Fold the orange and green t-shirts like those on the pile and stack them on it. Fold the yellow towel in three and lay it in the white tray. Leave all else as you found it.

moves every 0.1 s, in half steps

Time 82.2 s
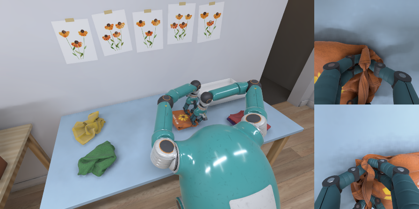C537 R558706463482598510406486470001t500491642i512510644m488510644e641642472 L549705491486599496594514530003t500509642i512489644m488489644e505643441

R493508497t500524486i500480490m500480491 L491508498m500521491
Ri500479489m500479490
R498506498t500524485 L496510501t500476485m500521490
L496510501i500521490
R498508498
hold
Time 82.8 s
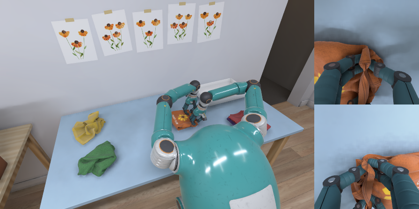C537 R557706463482598510406486470000t500492642i512509645m488509644e640642472 L548705491486599496594514530003t500509642i512490644m488489644e504643441

L496508501
hold
hold
Lt500475485
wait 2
R498506498498500498500 L496506501
R493496497495500495500 L492498500499500496500
R487484497492498494500 L485488497497500495500
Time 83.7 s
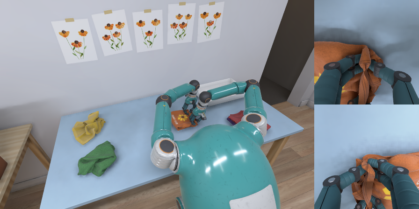C537 R556705463484598508405487470000t500492642i512509644m488509644e639642472 L547704491488599495595513530003t500509642i512490645m488489644e503642441

R478470493492498492500 L476472495496498493500
R473456490492498492500 L473458492498498492500
R471450488494500491500m500479489 L469454491498500492500
R469452491496500493500 L469454491498500492500
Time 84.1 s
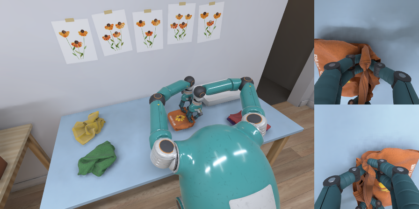C537 R550695461491600502405492470000t500492642i512509644m488509645e630638474 L541696489494600493595508530002t500509642i512490645m488489644e494638440

R467456489499500494500 L469456491499500494500m500521490
R466456487501500494500 L469456489501500496500
R464456488 L467456489501500496500
R462458488501500496500e454466498 L465456492501500496500
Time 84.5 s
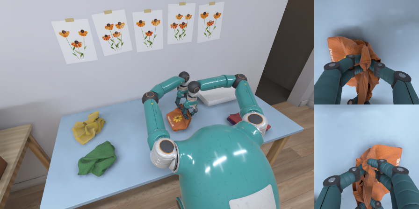C537 R543686458494600503405495470000t500492642i512509644m488509644e620633475 L534686487497600494595505530002t500509642i512490645m488489645e484633438

R464458488501500496500e452464495 L467458491501500496500
R466456487501500496500e454472494 L467458489501500496500
R469456489501500496500 L465456490501500496500
R473456488502498498500 L467454491
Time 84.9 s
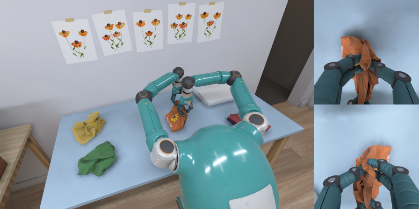C537 R535676456498600504405499469000t500492642i512509644m488509644e609626474 L527676485501600495595501530002t500509642i512490644m488489645e476629435

R477456491502494498500 L469454491500494498500
R482454492502490498500 L469456489500488498500
R484454491500488500500 L469454489500486498500
R486454491500486500500 L470452486500486500500
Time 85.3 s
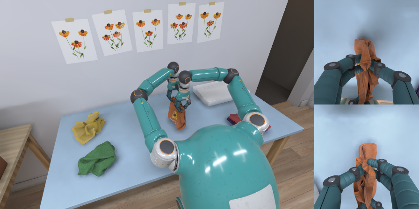C537 R531666454498600504407500462000t500492642i512509644m488509644e604621472 L520666482502600495592500538002t500509642i512490644m488489645e470624431

R488454492500484500500 L472454486500486500500
R488452491500484500500 L472454484500484500500
R490454490500482500500e487472487 L471454482500482500500e482462475
R493458489500478500500e494464485 L475456479498480500500e483456471
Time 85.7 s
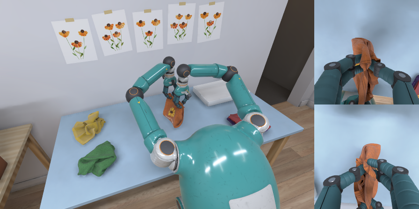C537 R529656452498600504413500450000t500493642i512509644m488509644e600616470 L514656478503600496587499550002t500509642i512490644m488490645e466618427

R500468492502474500500i500479489e503468487 L481468480498474500500e486468476
R505480495500472500500e506482492 L488480482500470500500
R511488495500470500500 L490488482500470500500
R516488496500470500500 L493488477500470500500
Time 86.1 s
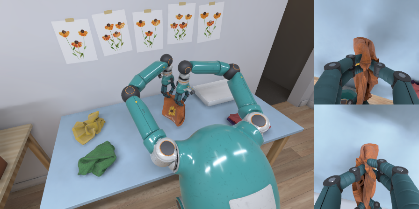C537 R530651451497600503427500432000t500493642i512508644m488509644e601612468 L511651474504600496574500567002t500509642i512490644m488490644e462613422

R520490496500470500500 L496490474498468500500
R524490497500468500500 L498488472498468500500
R524492499500468500500e524492499 L499490469500470500500
R524492499500470498500e529482493 L501492469500470500500
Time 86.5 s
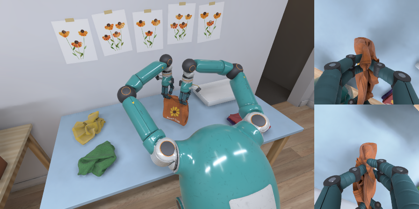C537 R535649450496600502445500417000t500493641i512508644m488508644e606612469 L511649467505600497556500583002t500509642i512490644m488489645e458611418

R524492497500470498500e526490496 L503494469500470500500
R523496501502470500500t500523486 L503496469500468500500m500521489
R519498504500470500500 L506496472498468500500
R517498504500470500500m500479489 L508498473498470500500
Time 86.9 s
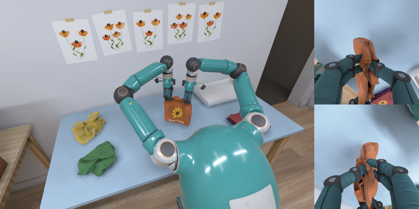C537 R540648450496600502465500406000t500493641i512508644m488509644e611612469 L512648461505600498534500594001t500508642i512490644m488490645e455608414

R517500502500470500500 L508500473500470500500
R515500503500470500500e518496498 L508500473500470498500
R513500505500470498500e521486493 L510500473500470498500
R513500505500468500500e518496498 L510500473500468500500
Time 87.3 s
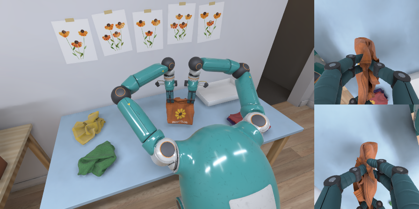C537 R543648451496600501488500401000t500494641i512508644m488508644e614612468 L514648455506600500512499599001t500508642i512491644m488490645e453606411

R515500503500468500500 L510500473498468500500
R515500505502470500500 L514500472498470500500
R513500505502470500500 L514500472500470500500
R513500503500470500500e516500498 L514498472500470500500
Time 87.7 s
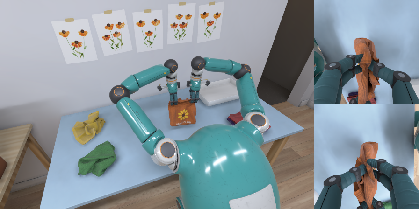C537 R546648452495600500512500401000t500494641i512508644m488508644e617614469 L517648449505600501488499599001t500508642i512491644m488490645e453603408

R513500503500470498500e521490493 L516500472500470498500m500522489
R513500505500470500500e513494495 L518500471500470498500
R509500504500476500500e510502500 L515500476498476500500
R507500503500484500500 L511500485498484500500
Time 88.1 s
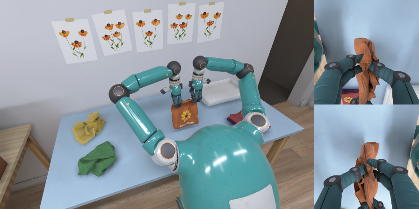C537 R549648453496600499532500405000t500494641i512508644m488508644e621613469 L520648443505600502469500595001t500508642i512491644m488490645e453601406

R504500501500492500500 L505500493500492500500
hold
R500500500
L500500500
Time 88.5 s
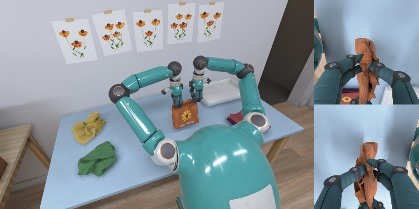C537 R549648453496600499534500406000t500494641i512508644m488508644e621613469 L521648443505600502467500594001t500508642i512491644m488490645e453600405

hold
hold
hold
hold
hold
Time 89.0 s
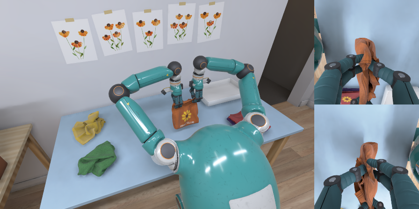C537 R549648453496600499533500406000t500494641i512508644m488508644e621613469 L521648443505600502467500594001t500508642i512491644m488490645e453600406

hold
hold
B499497500
L500500500500498500500 B497494500
B496491500
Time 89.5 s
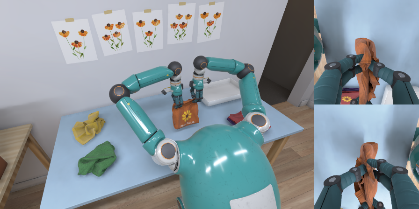C537 R550648453496600499533500406000t500494641i512508644m488508644e622613469 L522648443505600502466500594001t500508642i512491644m488490645e455600405

B496488500
B495485500
B493482500
B492479500
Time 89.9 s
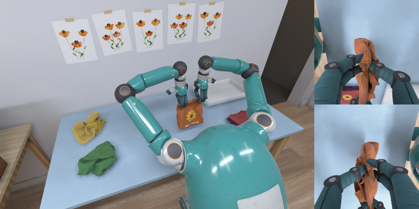C537 R557648452496600499533500406000t500494641i512508644m488508644e629613468 L528648443505600502466500594001t500508642i512491644m488490645e461600405

B492477500
B491475500
B490472501
B489470501
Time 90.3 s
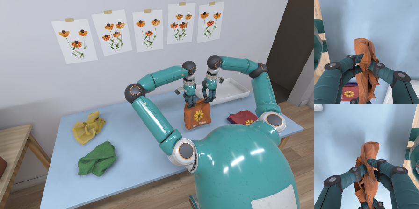C537 R569648452496600499534500406000t500494641i512508644m488508644e641613468 L540648442505600502466500594001t500508642i512491644m488490645e473600405

B488468500
B487467500
B487465500
B487464500
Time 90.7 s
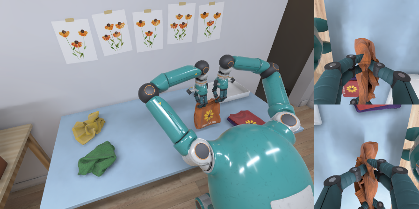C537 R584648451496600499534500406000t500494641i512508644m488508644e656613467 L556648441505600502466500594001t500508642i512491644m488490645e489600404

B487463500
B486462500
B486461501
B486461501
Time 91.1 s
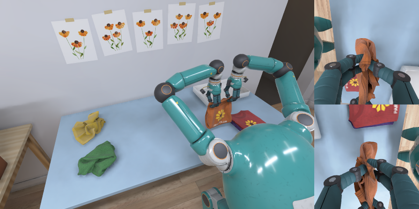C537 R602648451496600499534500406000t500494641i512508644m488508644e674613467 L574648441505600502466500594001t500508642i512491644m488490645e507600403

B485461500
B485462500
B486462500
B487462500
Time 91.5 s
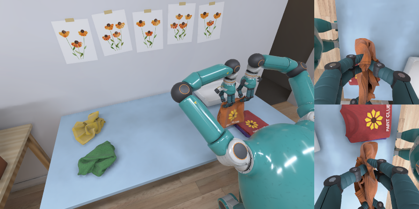C537 R620648450496600499534500406000t500494641i512508644m488508644e692613466 L592648440505600502466500594001t500508642i512491644m488490645e525600402

B487463500
B487465500
B487466501
B488468501
